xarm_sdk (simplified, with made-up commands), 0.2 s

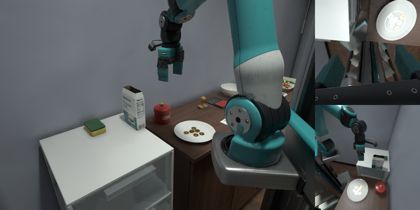R 448 -408 1127, -1 0 -100, -47 -88 1, 94. Camera 402 343 1343, 12 -90 -42, -99 -12 -2
arm.set_servo_cartesian([447.9, -408.2, 1127.3, 179.7, 0.2, -27.8])
arm.set_gripper_position(850)

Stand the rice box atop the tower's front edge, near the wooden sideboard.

arm.set_servo_cartesian([500.5, -408.1, 1111.1, 180.0, -0.1, -34.8])
